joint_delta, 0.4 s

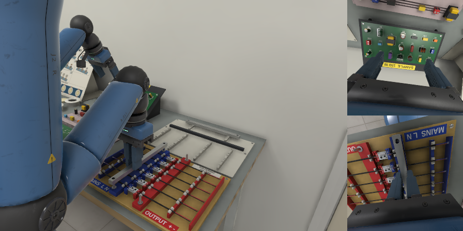R joints -19 -17 129 0 -112 17, 304 -139 858, 0 0 -100, -3 100 0, 13. L joints 3 9 121 0 -100 -3, 551 239 986, 50 3 -87, -1 100 3, 94. Torso joints 692. Base. Camera -61 -505 1223, 76 51 -40, 58 -82 5

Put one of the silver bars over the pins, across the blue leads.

R500495482500525500487 B500500500
